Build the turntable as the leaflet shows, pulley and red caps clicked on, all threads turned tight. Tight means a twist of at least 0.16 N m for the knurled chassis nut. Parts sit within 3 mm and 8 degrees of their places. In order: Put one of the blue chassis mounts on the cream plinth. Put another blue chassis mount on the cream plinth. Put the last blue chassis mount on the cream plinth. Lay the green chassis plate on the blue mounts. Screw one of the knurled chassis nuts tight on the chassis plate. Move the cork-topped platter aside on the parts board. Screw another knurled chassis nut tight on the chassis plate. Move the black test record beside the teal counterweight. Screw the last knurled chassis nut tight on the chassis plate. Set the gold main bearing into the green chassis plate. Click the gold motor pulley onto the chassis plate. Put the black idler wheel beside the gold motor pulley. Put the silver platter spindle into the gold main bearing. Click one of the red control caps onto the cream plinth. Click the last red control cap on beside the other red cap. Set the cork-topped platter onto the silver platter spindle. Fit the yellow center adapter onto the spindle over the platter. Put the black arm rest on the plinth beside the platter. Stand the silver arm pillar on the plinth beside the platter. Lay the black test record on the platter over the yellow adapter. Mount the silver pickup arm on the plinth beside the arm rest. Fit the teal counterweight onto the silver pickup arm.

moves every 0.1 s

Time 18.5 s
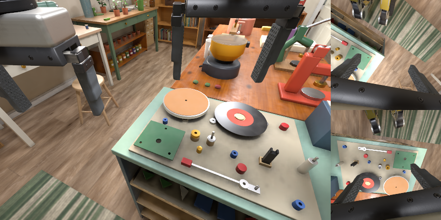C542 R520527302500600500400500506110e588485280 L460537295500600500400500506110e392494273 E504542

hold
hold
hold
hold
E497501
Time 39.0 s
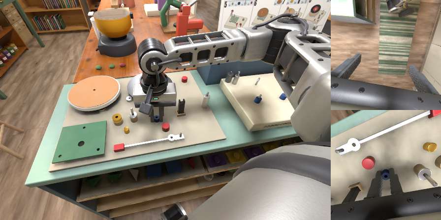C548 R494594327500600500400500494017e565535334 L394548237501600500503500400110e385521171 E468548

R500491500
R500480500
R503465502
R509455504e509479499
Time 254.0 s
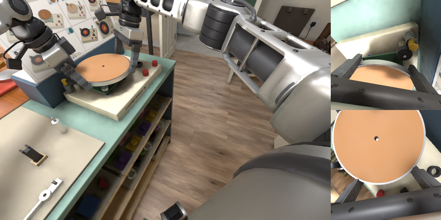C548 R463572373473594480440500580106e531527335 L435573351527594519440501580107e416523268 E468548

R496501496 L504500502
R496504496 L504504502e500499501
R496509496 L504509502
R496511496 L504511503
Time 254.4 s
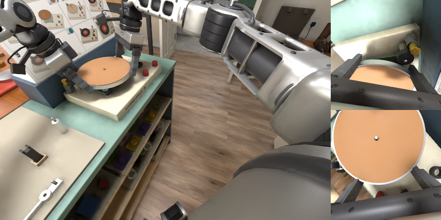C548 R463577373474594480440500580106e531529335 L435577351527594519440501580107e416524268 E468548

R496510496 L504510502
R496506496499499501504 L504506502501499499503
R497502497 L503501501
R500501499 L501500500
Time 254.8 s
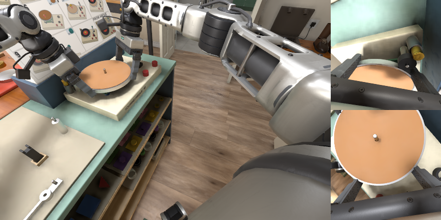C548 R463579373473594480440500580110e531530335 L435579351527594520439500580110e416526268 E468548

R501501500 L499500499
R503500501 L498500498
R503499502 L497499498
R503499502 L497499498
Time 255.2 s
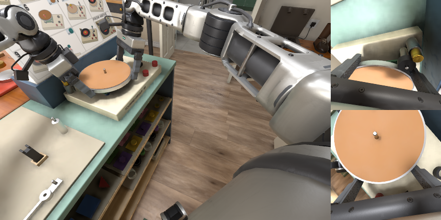C548 R464579373473594479440500580110e531531335 L434579351527594520439500580110e414526268 E468548

hold
L499500500
hold
hold
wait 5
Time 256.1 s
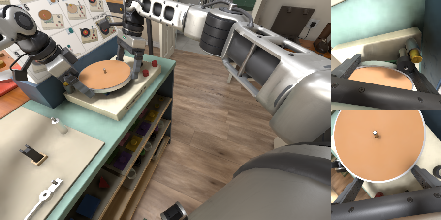C548 R464579373473594479440500580110e532530335 L434579351527594520439500580110e414526267 E468548

R503494501 L498494498
R505488503 L495487497
R505485504 L494484496
R504485503500500500460 L496485495
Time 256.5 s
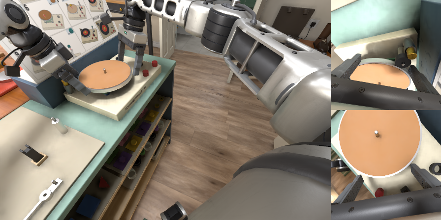C548 R466575374473594479440500580110e532528336 L432575349527594520439500580110e412524266 E468548

R504487497501500499460 L495485493
R503488488502499497460 L494484489500499500500
R504488473504497494477 L490480477500493500500e472484475
R506488460507496492500 L485477462500486500500e460478461
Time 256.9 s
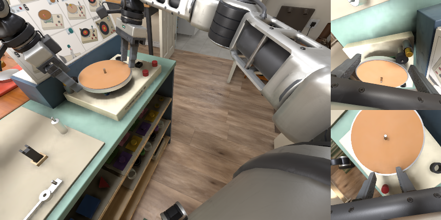C548 R467569368478596482438500579047e538526336 L429567343526594522436500577110e405519260 E468548

R507490455508495491500 L483485451499477500500
R507495455507495491500 L484495448499470500500
R505499465506497492500 L484504445499465500500
R503500477504498495500 L484509442499461500500
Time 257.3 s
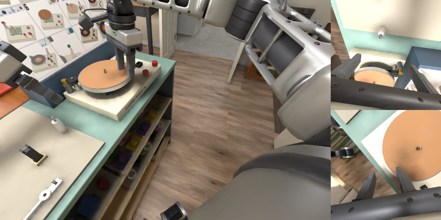C548 R470566351491599493433499575047e544522337 L422564321514594530410500543110e388512237 E468548

R502500488501499497500 L485512442498459500500e482490451
R501500496500499499500 L485513442498458500500
L484510442497457499500
L482506441496457499500
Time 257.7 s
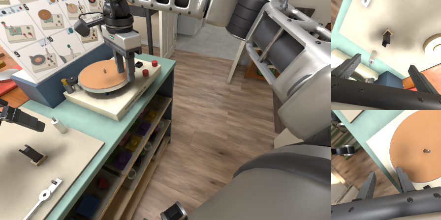C548 R471566347493600494432500574047e544522337 L415568295495595531402500481110e381509217 E468548

L480500441495458498500
L480494442494458497500e498499460
L480486444494459495500
L479480445493461494500
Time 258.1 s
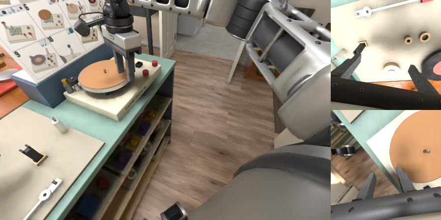C548 R471567347493600494432500574047e544522337 L407566270484597517432501427110e380510198 E468548

L479475447493463492500
L479470450494465491500
L480468454496467491500
L482470457497470491500
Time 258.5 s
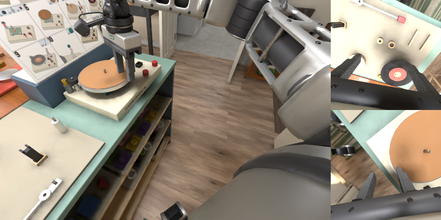C548 R471567347493600494432500574047e544522337 L398553248492600503478501402110e383516179 E468548

L486477467498477492500
L490484478498485495500
L494492489499492497500
L498497497
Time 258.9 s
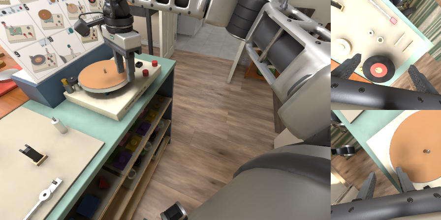C548 R471567347493600494432500574047e544522337 L394546238500600501503501400110e385521172 E468548

hold
L500500500
hold
B500500504
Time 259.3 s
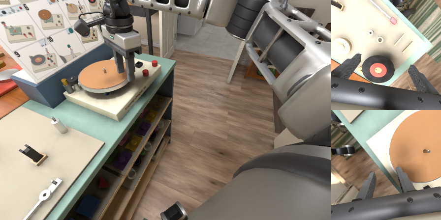C548 R471566347493600494432500574047e544522337 L394546238500600500504500400110e385521172 E468548

B500500511
B500500521
R499500500 B500500530
L500500499 B500500538
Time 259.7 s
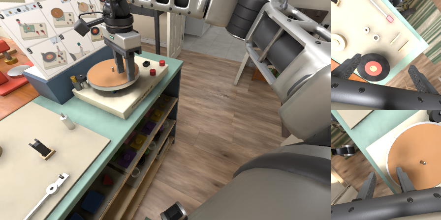C548 R470566347493600494432500574047e544522337 L394546238500600500504500400110e385521172 E468548

B500500546
B500500554
R499500499 B500500561
B500500566
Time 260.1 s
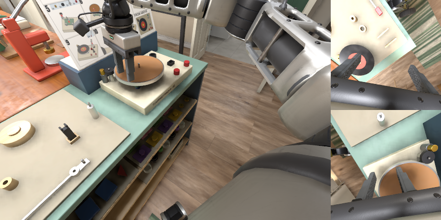C548 R470567347493600494432500574047e544522337 L394546237500600500504500400110e385521172 E468548

L499500499 B500500571
B500500575
B500500578
B500500579
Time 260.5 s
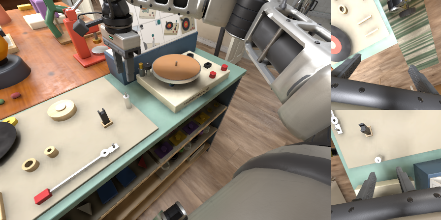C548 R470567347493600494432500574047e544522337 L394546237500600500504500400110e385521172 E468548

B500500580
B500500580
B500500578
B500500575
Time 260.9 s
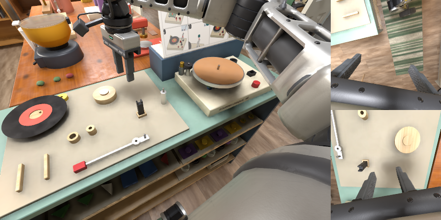C548 R470567347493600494432500574047e544522337 L394546237500600501504501400110e385521172 E468548

B500500572
B500500567
B500500561
B500500555
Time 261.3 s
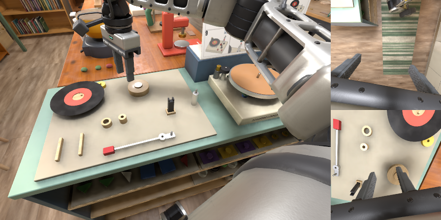C548 R470567347494600494432500574047e544522337 L394546237500600501504501400110e385521172 E468548

B500500548
L501500501 B500500539
R501500501 B500500531
B500500522
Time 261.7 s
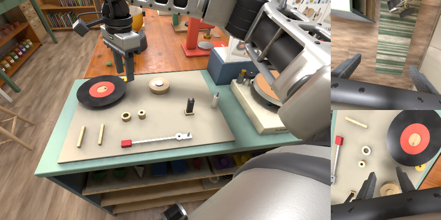C548 R470567347493600494432500574047e544522337 L394546237500600501504501400110e385521172 E468548

B500500513
R501500500 L500500501
hold
hold
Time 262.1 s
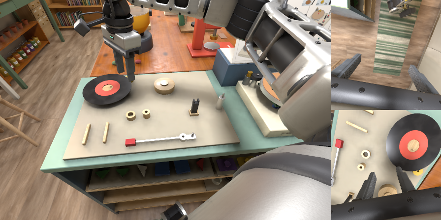C548 R471567347493600494432500574047e544522337 L394546238500600500504500400110e385521172 E468548

hold
R499503505
R498507513501500499500
R497513524
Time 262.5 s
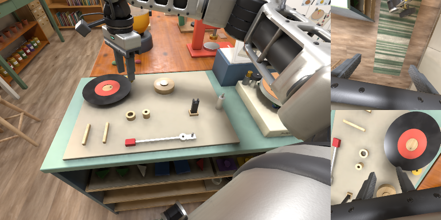C548 R470568350494600495432500574047e543522337 L394546238500600500504500400110e385521172 E468548

R495517534502500498500
R494522541503500497500
R494524544503500497500
R494522543503500498500
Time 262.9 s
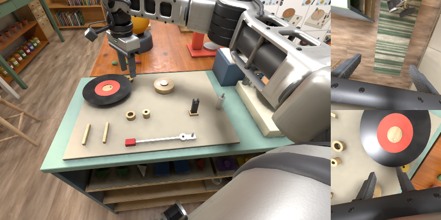C548 R468577367498600497432500574047e533526336 L394546238500600500504500400110e385521172 E468548

R494520538503499498500
R497517524
R499513511
R500506504
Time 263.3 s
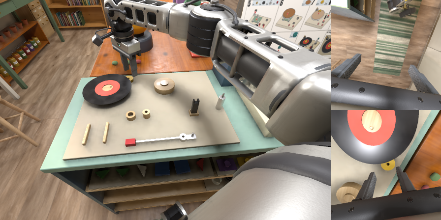C548 R466584378500600499432500573047e523529333 L394546238500600500504500400110e385521172 E468548

hold
R499500501
R500500501
R499501500
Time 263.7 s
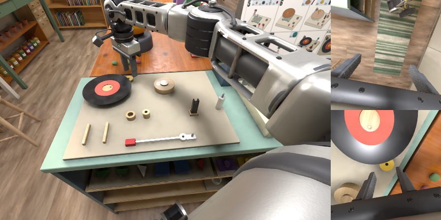C548 R466585378499600500432500573047e522529333 L394546238500600500504500400110e385521172 E468548

R496507500
R494514499
R495518499
R498518500
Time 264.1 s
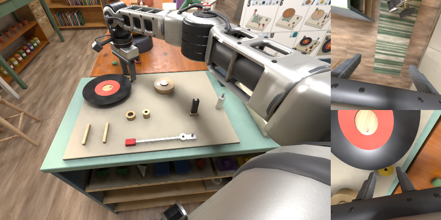C548 R464590378499600500432500573047e520531332 L394546238500600500504500400110e385521172 E468548

R499511501500501500500
hold
hold
R500500500500500500460
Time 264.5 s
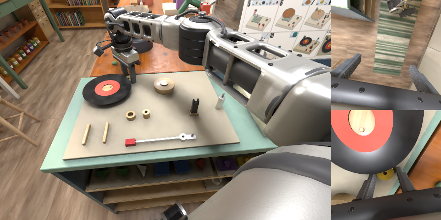C548 R464593378499600500432500574047e519533331 L394546238500600500504500400110e385521172 E468548

R500500500500500500460
R500500500500500500465
hold
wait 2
R502499502
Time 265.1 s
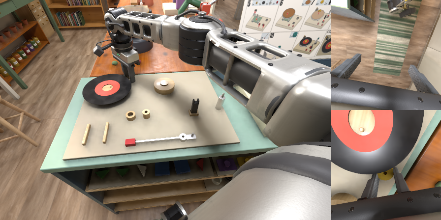C548 R464593379499600500432500574033e519533331 L394546238500600500504500400110e385521172 E468548

R504499505
R505499506
R505498505
R503492503
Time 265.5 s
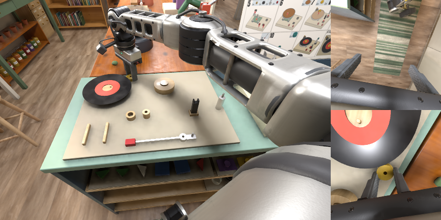C548 R466592381500600500432500574033e519533331 L394546238500600500504500400110e385521172 E468548

R504486500
R515486495
R528489491
R538491487500500500500
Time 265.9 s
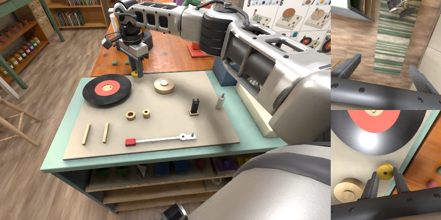C548 R475586378499600500432499574033e530530335 L394546238500600500504500400110e385521172 E468548

R546491483
R553490480
R556489479
R556489480
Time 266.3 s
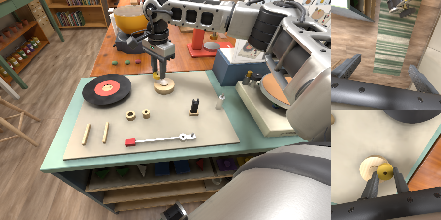C548 R498582370499600501432499573033e558528336 L394546238501600500504500400110e385521172 E468548

R556489480
R556489480
R556490480
R555490480
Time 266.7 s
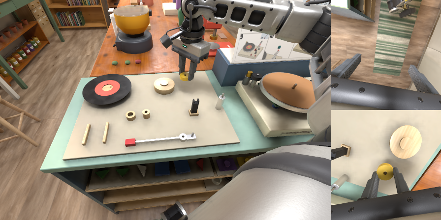C548 R522577361499600501432499574033e583527328 L394546238501600500504500400110e385521172 E468548

R555489480
R556489480
R556489481
R556489483
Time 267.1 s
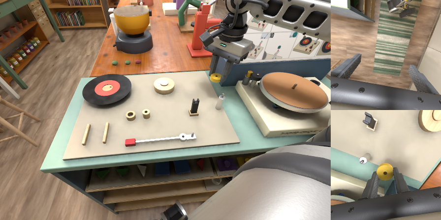C548 R546572353499600501432499574033e602527312 L394546238500600500504500400110e385521172 E468548

R557489484
R557490486
R557490488e521506460 Le500500499
R558489490e517508463
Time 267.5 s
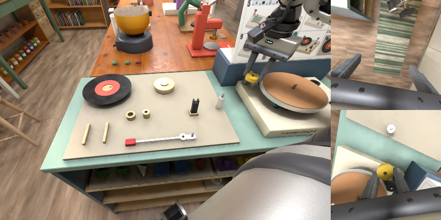C548 R572567347499600500432499573033e614528294 L394546238500600500504500400110e385521172 E468548

R558490492
R557490494
R554491495e507489474 Le500500499
R545493496e505483477
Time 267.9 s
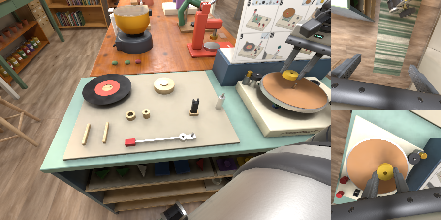C548 R596563344499600500432500574033e619528280 L394546238500600500504500400110e385521172 E468548

R529498497e503487485
R515502499e501493493
R506502500
hold
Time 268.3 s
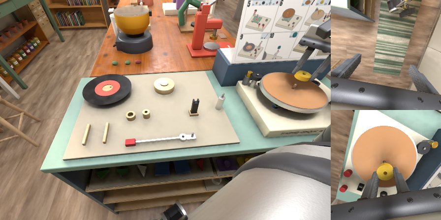C548 R602564344500600500432500573033e620524276 L394546238500600500504500400110e385521172 E468548

hold
hold
R497506497
R495512495
R497514496
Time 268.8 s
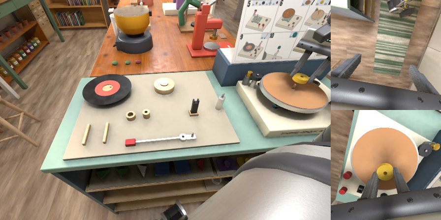C548 R601566343500600500432500574033e620524274 L394546238500600500504500400110e385521172 E468548

R499512498
R499508499
hold
hold
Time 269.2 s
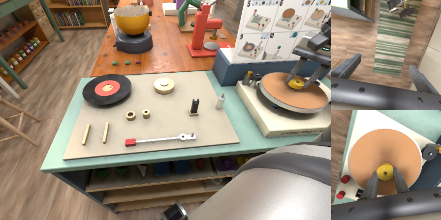C548 R600570342500600500432500574033e620524273 L394546238500600500504500400110e385521172 E468548

hold
R500503500
R500506500
R501507500
R500506500500500500510
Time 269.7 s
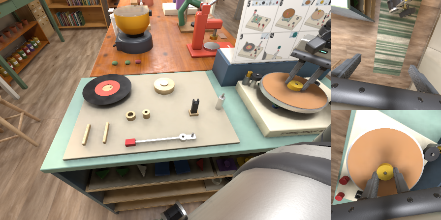C548 R600572342500600500432500574033e620524273 L394546238500600500504500400110e385521172 E468548

R500504500
hold
hold
hold
hold
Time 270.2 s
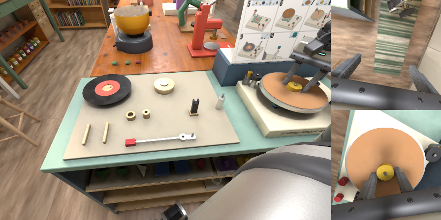C548 R600573342500600500432500574043e620524273 L394546238500600500504500400110e385521172 E468548

R500492500
R497484500500502500500
R483482498500514500500
R467483496500527500487e498501511
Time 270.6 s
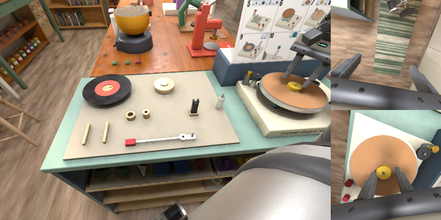C548 R595567342500600500444500583043e620523274 L394546238500600500504500400110e385521172 E468548

R455489495500536500500e497503516
R450495494500541500500e496501519
R449498493500543500500e494499523
R449500494500544501500e492501527
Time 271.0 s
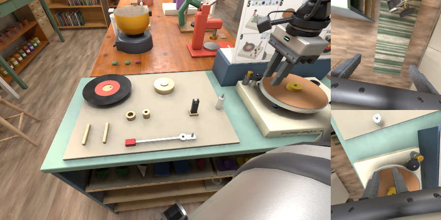C548 R574564339501600500502499600030e618524282 L394546238500600500504500400110e385521172 E468548

R449500494500544501500
R449500494500544501500
R449501494500544500500
R449502494500543500500
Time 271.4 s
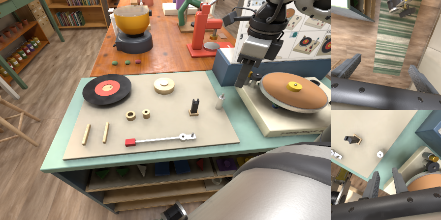C548 R551564336501600501563499578030e612525298 L394546238500600500504500400110e385521172 E468548

R449504494500543501500
R450506493500543501500
R453513494500541501500
R459519495500536500500
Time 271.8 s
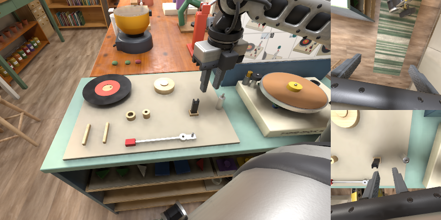C548 R530569333500600500596500527030e600529315 L394546238500600500504500400110e385521172 E468548

R473520497500523500500
R487516499500511501500
R496509499500504501500
hold
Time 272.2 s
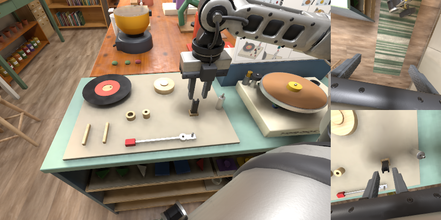C548 R524575333500600500599500511030e594531320 L394546238500600500504500400110e385521172 E468548

hold
hold
hold
R500505501
R500511501500501500500
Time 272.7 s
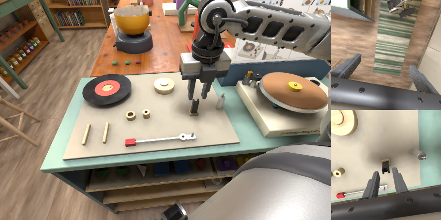C548 R524576333500600500599500511030e594531320 L394546238500600500504500400110e385521172 E468548

R500516500e501501499
R500519499e501499499
R500517500e500502499
R500512500e501503499
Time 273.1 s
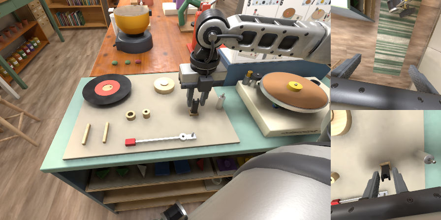C548 R524583333500600500599500510030e595532319 L394546238500600500504500400110e385521172 E468548

R500507500
hold
hold
R500499500500500500470
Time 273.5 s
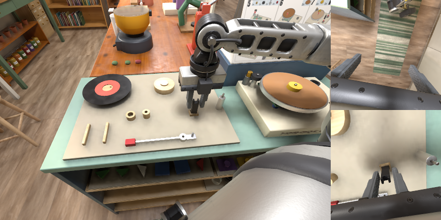C548 R524584333500600500599500510029e595532319 L394546238500600500504500400110e385521172 E468548

hold
hold
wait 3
R500497500
R500493500
